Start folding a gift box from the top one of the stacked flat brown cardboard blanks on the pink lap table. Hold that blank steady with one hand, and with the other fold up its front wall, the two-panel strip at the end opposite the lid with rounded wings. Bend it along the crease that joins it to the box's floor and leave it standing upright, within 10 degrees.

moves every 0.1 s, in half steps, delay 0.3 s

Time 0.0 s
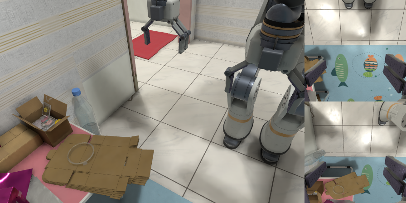C539 R508571406500600500585500447120e496447397 L557575340500600500585500447120e603482306

hold
R500504500 L500504500
R500514500e499516493 L500514500e499514497
R500528500e501530483 L501528503e497530497
R501542503503500499500e499546478 L501542503e496542494
R502554505503500497500e492558477 L500550500e493546495
R504556506506500496500e491560481 L500552500501500498500e493548495
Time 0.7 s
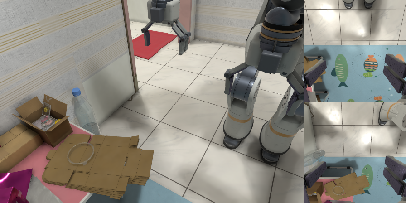C539 R508573406500600500585500447120e495449397 L557577340500600500585500447120e603483306

R504552506e491554485 L500546500e494544493
R504548506503500497500e492552488 L500542500e495542491
R504548506503500497500e492552488 L500540500e495542491
R504550506506500496500e490554487 L500542500e496544489
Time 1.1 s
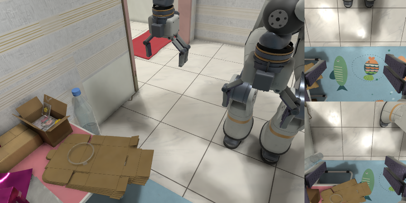C539 R508584407502600503585500447120e494460392 L557588341501600501585500447120e602493305

R504550506506500496500e491554485 L498542499e495542491
R502548505505500498500e493552486 L498540499e495540491
R502546505503500497500e492552488 L500538500e494540489
R502550505503500497500e491556485 L500540500e494542489
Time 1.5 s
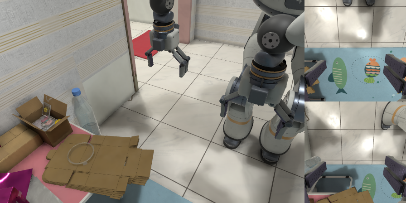C539 R509595408505600507585500447120e492472389 L557597341501600501585500447120e601502303

R502550505505500498500e491556485 L498540499e494540489
R505554504505500498500e490560483 L500542500e491542490
R505552504505500498500e491558485 L500538500e492540488
R503542503503500497500e494546489 L500530500499500502500e495536487
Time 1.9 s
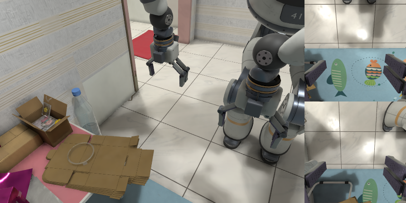C539 R509605410507599510585500447120e491483386 L557605341501600501585500447120e599511301

R501526503e496528494 L499518497e496524489
R500510500501500498500e499510497
Re498500499 L500500500
hold
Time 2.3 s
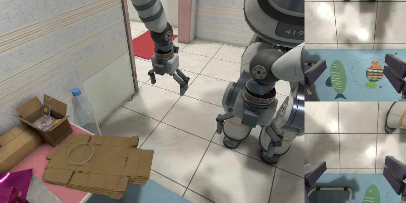C539 R510615410509599513585500447120e489495383 L557612341500600500585500447120e598520299

hold
hold
R487500486497498501460 L487506505503494508460
R472498468493494501460 L471508512506488516460
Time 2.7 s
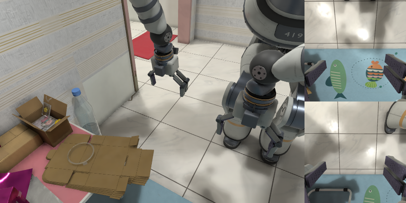C539 R510615410509599513585499447120e489496383 L557612340500600500585500447120e598520298

R461498455489492500460 L461510514509482524460
R457498449487492499500e502480520 L456512516511480526500
R453500443487492499460e508484501 L453512519513478530500
R455500444487492499460e513492486 L453510519513478532460
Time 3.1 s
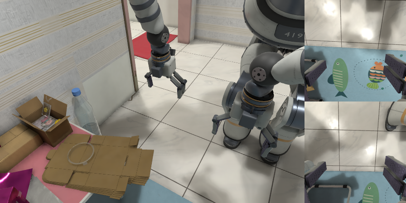C539 R507615406508599511586498449118e489494384 L553613342492600503587508452120e598522298

R454500445487492501460e509496484 L453510519513478532460
R454502445487492501460e504500491 L453512519512478529460
R452502445487492499464e506504485 L452512516512478529460
R452504445487492499500e517512460 L452512516513478532460
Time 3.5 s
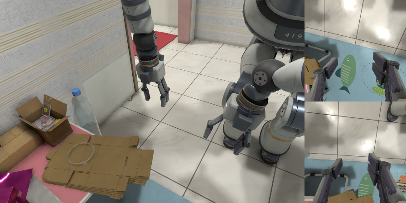C539 R497615395509600502589493455049e490491385 L543616346471595509590530467080e600528297

R453502447487492499500e520518452 L452510516513478532465
R454502445487492501500 L454510517511478531500
R454504445487492501500 L454512515512478529500
R453506443487492501500 L452510516513478532500
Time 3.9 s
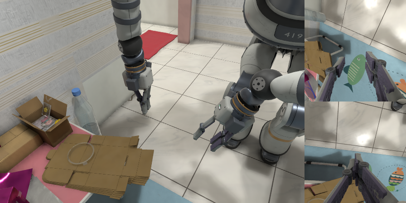C539 R487615383509599494591489461000e492492380 L533618349451586511585550485040e603540297

R452508445487492499500 L452510516513478532500
R454508445485490500500 L454510515511478531500
R452508445485492500500 L454510515512478529500
R452510445487492501500e484532502 L454510517511478531500
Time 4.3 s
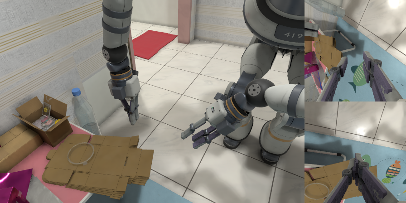C539 R477617371511598486593485468000e495496373 L523620353433574509574567502036e606555301

R454512445487492501500e486534503 L454510517513478532500e512544538
R454512445487492501500e486538503 L454510515513478532500e517572572
R452512445487492501500e486544503 L454510517512476529500e523578588
R453512447485492500500 L459512515510476528500
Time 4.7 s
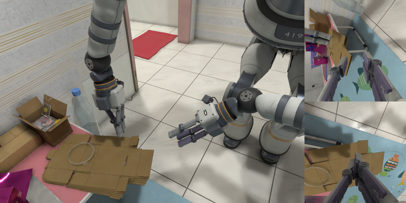C539 R467618360513597477595482475000e494503371 L513622357418558503557580519036e609570310

R462512457487494501500 L466508514509482525500
R471510466490496502500 L476508511507486518500
R483504480 L487504505504492511500
hold
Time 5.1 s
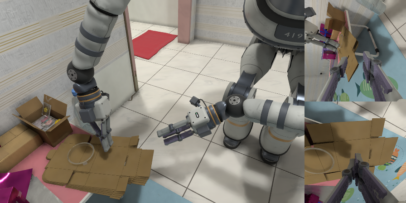C539 R458621349515594470596479483000e491512371 L504624360409540493536587534036e611582326

hold
L500500500
R500504500 L498502499
R498522495498500499500 L491506496
